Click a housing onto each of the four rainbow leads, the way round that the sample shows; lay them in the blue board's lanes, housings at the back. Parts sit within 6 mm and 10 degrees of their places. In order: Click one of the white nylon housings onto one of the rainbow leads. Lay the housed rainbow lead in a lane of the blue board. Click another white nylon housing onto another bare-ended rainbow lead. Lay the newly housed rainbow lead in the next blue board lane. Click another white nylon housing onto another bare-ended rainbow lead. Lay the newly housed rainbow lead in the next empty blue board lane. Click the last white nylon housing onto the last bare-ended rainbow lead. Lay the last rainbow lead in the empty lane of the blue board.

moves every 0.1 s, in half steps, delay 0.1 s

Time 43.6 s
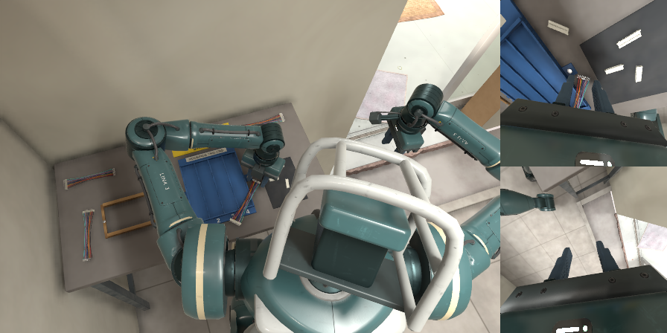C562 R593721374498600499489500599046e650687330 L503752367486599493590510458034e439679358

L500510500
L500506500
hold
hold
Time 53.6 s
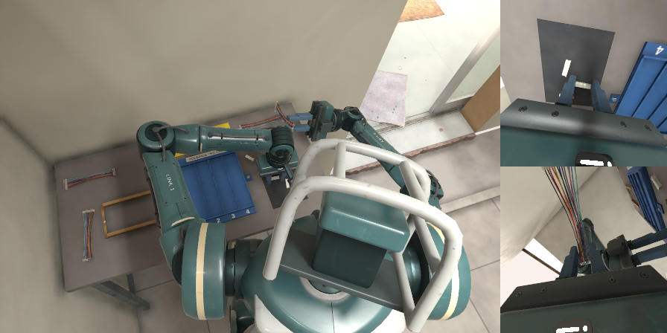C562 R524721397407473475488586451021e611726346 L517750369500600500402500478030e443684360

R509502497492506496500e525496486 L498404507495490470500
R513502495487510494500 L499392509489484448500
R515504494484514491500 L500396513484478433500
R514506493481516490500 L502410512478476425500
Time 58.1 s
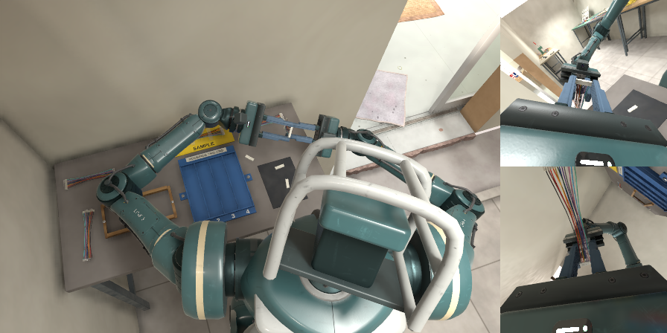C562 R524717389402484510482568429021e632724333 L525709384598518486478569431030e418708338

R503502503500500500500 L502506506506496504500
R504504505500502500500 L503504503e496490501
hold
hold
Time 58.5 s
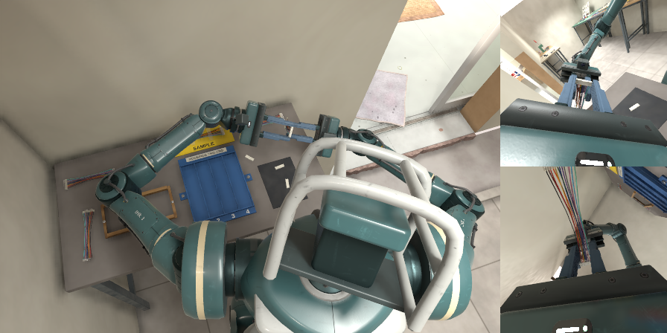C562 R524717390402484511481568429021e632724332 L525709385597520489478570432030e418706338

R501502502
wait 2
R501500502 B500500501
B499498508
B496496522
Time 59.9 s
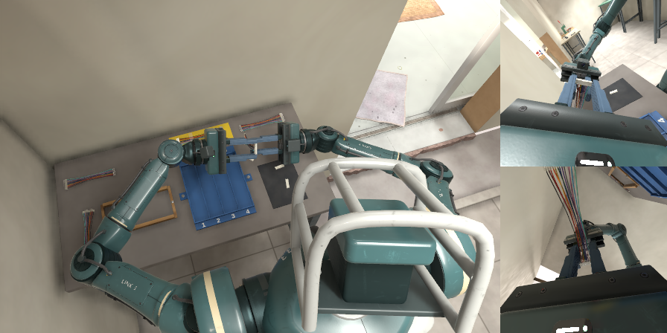C562 R497718375404484478505568427021e619724354 L499709370596520521502570429030e413706295

B493491545
B495494531
B498498515
hold
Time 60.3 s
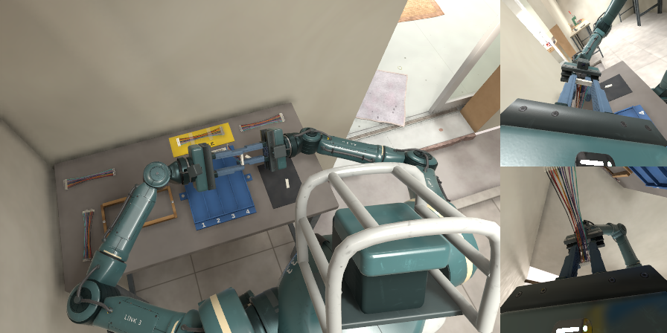C562 R488717368407484466514568428021e610724363 L491709363592520533510570429030e415706274

hold
hold
hold
R500500500500500500500 L500500500500500500516
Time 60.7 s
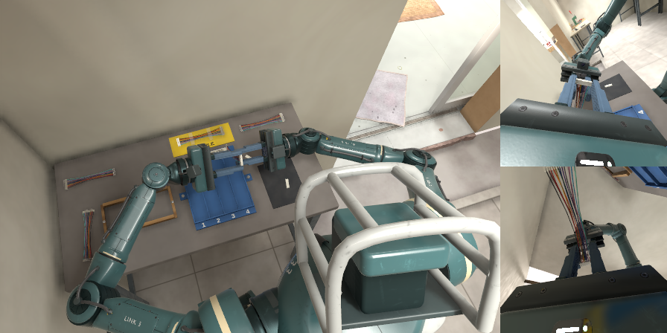C562 R488718368407484466514568428021e610724363 L491709363592520533510570429030e415706275

hold
hold
hold
L498500500
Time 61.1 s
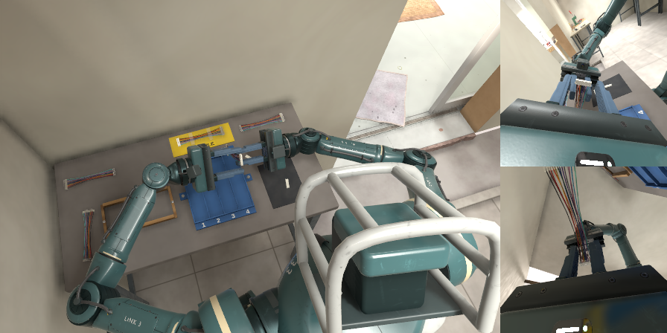C562 R488718368407484466514568428021e610724363 L491709363592520533510570429046e415706275

R504502502502500500500 L485494491
R507506509506500501500 L468488477500500502500
R509512513530500499500 L453488463497500510500
R507514515563500496500 L448492455492500521500
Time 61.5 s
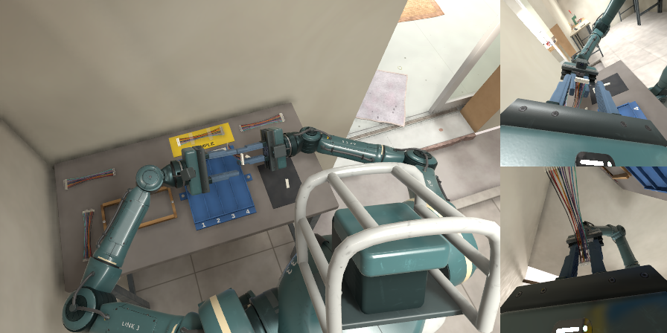C562 R489719369407487465514574435021e611723364 L486708359592523533508570429046e413704269

R503512514585496496500 L452496457489500527500
R501512514591492497500 L461500464489500529500e485452472
R499512512589486497500 L469504471491500529500
R499510510587480498500 L472504473491502531500
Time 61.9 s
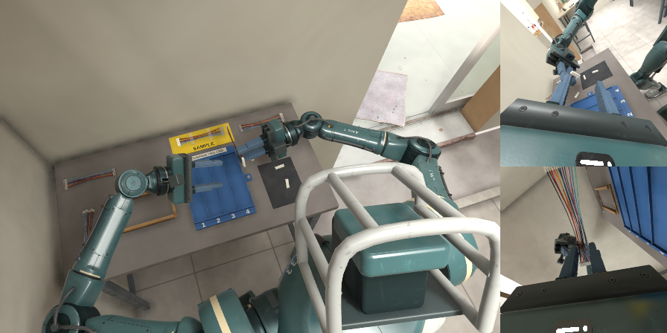C562 R490721373410513459518598492021e610714369 L477707351585543531495565424046e410695262

R497508506586474500500 L474506475489502529500
R495510508584470500500 L476506478489500529500
R495510508582464502500 L478508478489500529500
R497510506578458502500 L480508478489500529500
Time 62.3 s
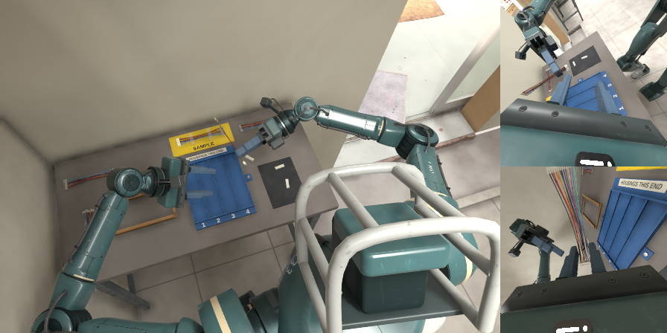C562 R489723374419539456512584554021e604706374 L472709346574562526482556419046e409689261

R497508508576454501500 L482510478489500531500
R497508508574450503500 L482508478491500531500
R495510506570444503500 L482508480491502529500
R495510506566440500500 L482508480489502529500
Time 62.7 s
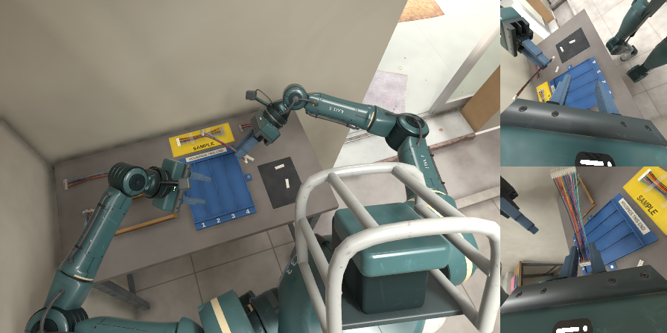C562 R489725376435562456483544588021e595700377 L468711341558579521471544415046e409685262

R495510508562436500500 L484510480489500529500e501478512
R495510508558432502500 L484510480491500529500e501478510
R495512506554428501500 L484510480491500529500e503478512
R495512506550424499500 L484510480489500529500
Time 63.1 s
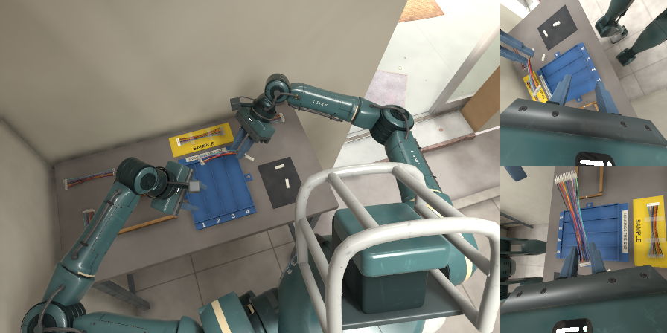C562 R488727377456580460440507579021e583694378 L465713337540590515463531412046e409681264

R495514506547420496500 L484510480489500529500
R493514505541418496500 L484510480489500529500
R493516505535418495500 L484512480489502529500
R493518507529416495500 L484512480489502531500
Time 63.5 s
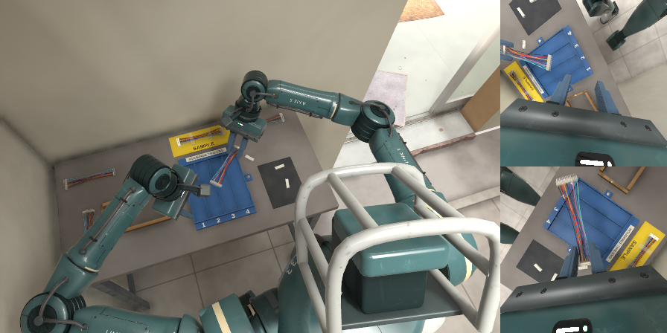C562 R487730379481592467405492531021e568688376 L462715333520598507458515411046e410678268

R495524508523416492500 L484512480491500529500
R493528507519420492500 L486512481492500525500
R494532503513444493500 L487510485494500518500
R496534504506470497500 L493508489497500510500
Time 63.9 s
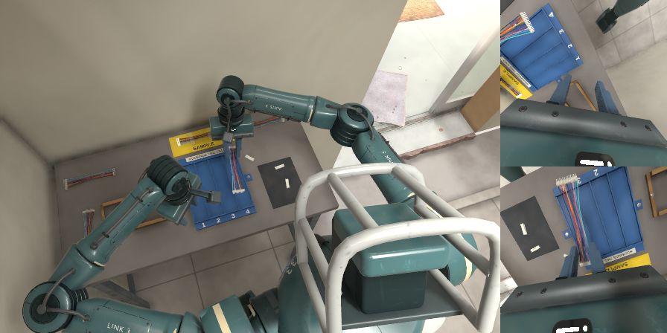C562 R486734380501597474402496481021e558686372 L459717329503600501456503410046e410677271

R500526502 L497504494498500504500
hold
R500500500500500500500 L500500500
hold
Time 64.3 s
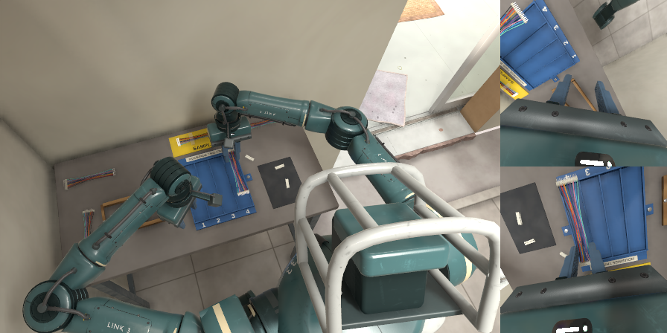C562 R486738380504597476404498473021e554687371 L458718328500600500456500410046e410677271

hold
R500514502
R500528502
R500548504500498502500
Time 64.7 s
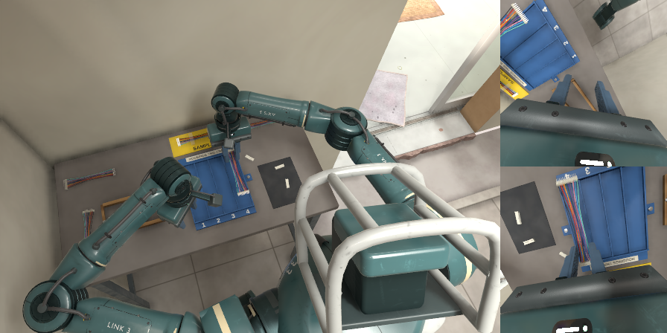C562 R486741381504597476404498473021e554688371 L458718328500600500456500410046e410677271

R500556504502498502500
R500552504
R500538502
R500524500
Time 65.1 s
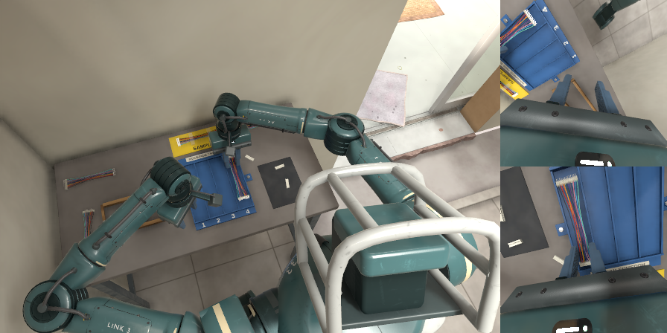C562 R486751381504597477404497472021e554693370 L458718328500600500456500410046e410677271

R500514500
R498508500
hold
R500502500
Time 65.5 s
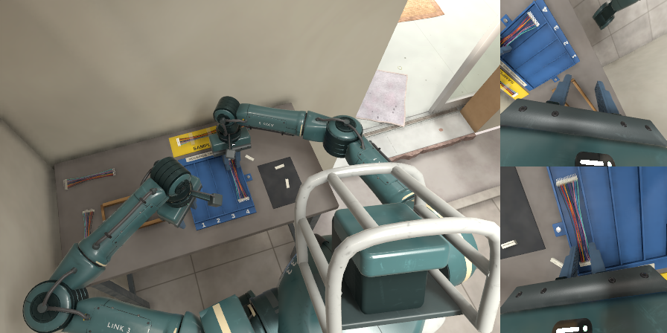C562 R485753381504597477404497472021e554694370 L458718328500600500456500410046e410677271

hold
hold
R500500500500500500510
hold
hold
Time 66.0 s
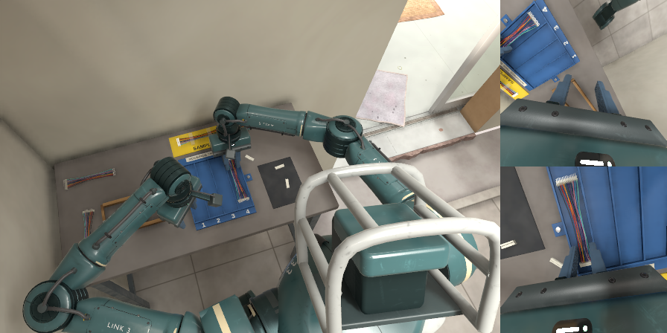C562 R484753381503597477404496472030e554694370 L458718328500600500456500410046e410677271

hold
R508494501
R508480501
R508460501
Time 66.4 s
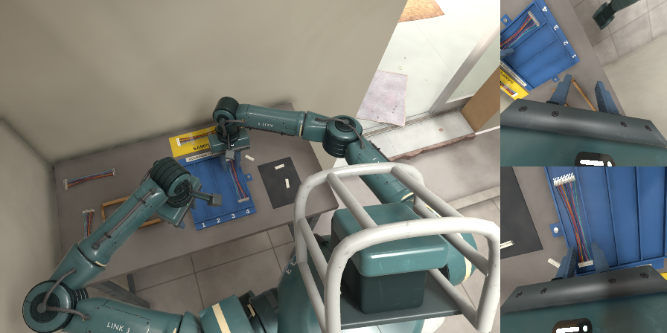C562 R485752381503597477404496472031e554694370 L458718328500600500456500410046e410677271

R504444502
R500446502
R500454500
R502470498
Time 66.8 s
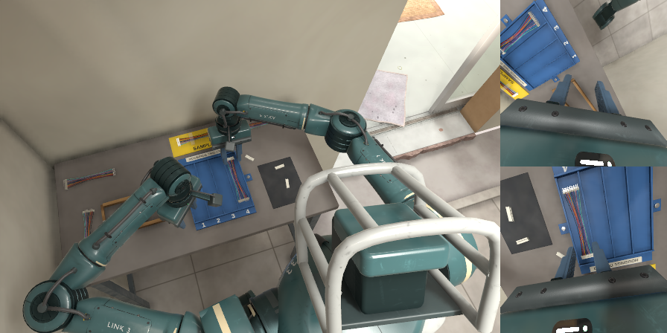C562 R485741381503597477404497472031e555688371 L458718328500600500456500410046e410677271

hold
R500498502
hold
hold
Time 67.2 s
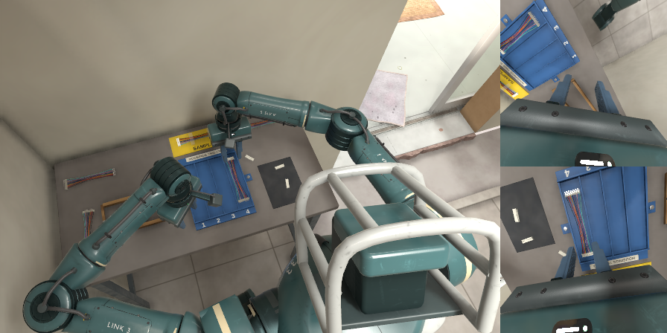C562 R486740381503597477404497472031e555688371 L458718328500600500456500410046e410677271

B500502495
B501509483
B503517467
B504523457
